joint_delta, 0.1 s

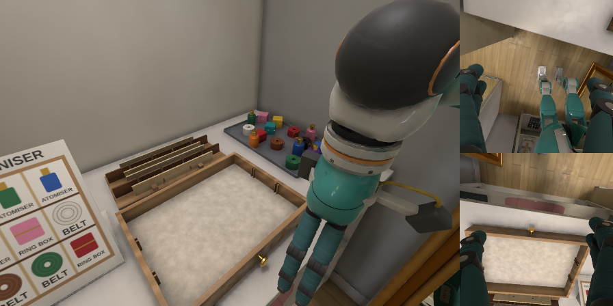R joints 85 63 -55 113 99 -102 -20, 399 -182 1055, 0 0 -100, 0 100 0, 126, tips 0 -75 146, 12 74 147, -12 74 147. L joints 100 64 -78 98 -75 90 -35, 465 201 1055, 0 0 -100, 0 -100 0, 126, tips 0 75 145, 12 -74 147, -12 -74 147. Torso joints 487. Base. Camera 385 16 1323, 53 -62 -58, -77 -64 -2

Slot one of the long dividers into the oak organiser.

R500500500500499500501500 L500500500499500501499500 B514469572
